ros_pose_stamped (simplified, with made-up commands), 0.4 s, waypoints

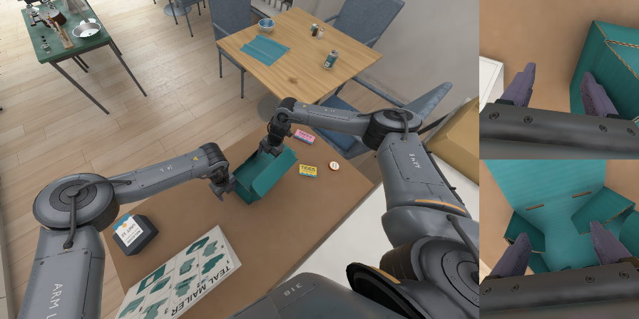R 467 -296 81, -12 18 -98, -95 -29 6, 86. L 389 -44 96, -19 -4 -98, 33 -94 -3, 66. Base. Camera 215 -25 807, 38 -18 -91, -42 -91 0
right_pose: {position: {x: 0.4674, y: -0.2956, z: 0.0815}, orientation: {x: -0.797, y: 0.595, z: 0.103, w: 0.036}}
right_gripper: {position: 0.0859}
left_pose: {position: {x: 0.3893, y: -0.0442, z: 0.0958}, orientation: {x: 0.981, y: 0.167, z: -0.098, w: 0.001}}
left_gripper: {position: 0.0661}
base: {forward: 0.0000, left: 0.0000, turn_left: 0.000}

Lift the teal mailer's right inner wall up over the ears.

right_pose: {position: {x: 0.4570, y: -0.2911, z: 0.0698}, orientation: {x: -0.802, y: 0.585, z: 0.119, w: 0.021}}
right_gripper: {position: 0.0848}
left_pose: {position: {x: 0.3912, y: -0.0526, z: 0.0971}, orientation: {x: 0.982, y: 0.166, z: -0.093, w: 0.017}}
left_gripper: {position: 0.0697}
base: {forward: -0.0002, left: 0.0001, turn_left: 0.000}
